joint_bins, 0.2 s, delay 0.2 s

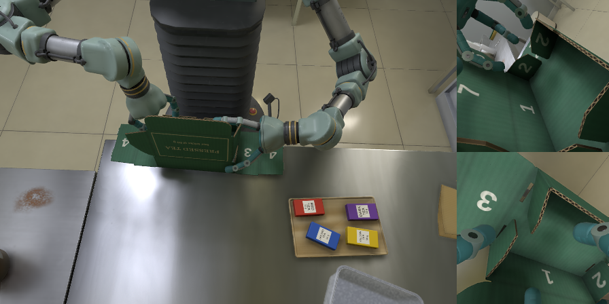R joints 86 38 -87 118 -124 92 141, 454 -96 88, 10 23 -97, -2 97 23, 81, tips 0 -47 146, 43 25 146, -43 25 146. L joints 36 39 -38 97 -85 76 152, 469 71 84, -4 -96 -28, -86 18 -47, 142, tips 0 85 144, 67 -38 147, -72 -43 144. Torso joints 359. Base. Camera 867 74 789, -45 0 -89, -4 100 2

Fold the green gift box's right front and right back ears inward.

117 159 137 127 158 106 56 86 128 133 127 120 124 126 136 124 126 128 128 128 128 128 128 127 255 128 130 127 130 127 127 126 126 127 128 128 128 128
